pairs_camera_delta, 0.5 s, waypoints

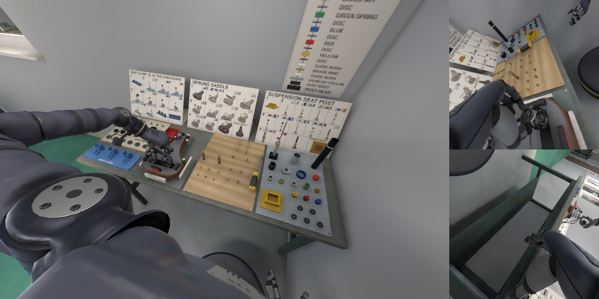R 233 501 552, 52 -41 75, -86 -21 47, 96, tips 15 -12 123, 21 106 124, 4 106 125, -13 107 122, -28 104 102. L -273 22 682, 0 66 75, -100 0 -1, 0, tips 17 -36 106, 19 -56 108, 6 -45 63, -11 -43 56, -22 -42 51. Head 32 49. Camera 1448, 0 -66 -75

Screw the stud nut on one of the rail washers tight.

R: position x=+0 y=+0 z=+0 thumb thumb_x=+0 thumb_y=+0 thumb_z=+0 ring ring_x=+0 ring_y=+0 ring_z=+0 | L: position x=+2 y=+3 z=-1 rotation rx=-0.4 ry=+31.6 rz=+35.7 thumb thumb_x=+1 thumb_y=-6 thumb_z=-3 index index_x=+1 index_y=+8 index_z=-4 middle middle_x=+0 middle_y=+0 middle_z=+0 ring ring_x=+0 ring_y=+0 ring_z=+0 little little_x=+0 little_y=+0 little_z=+0
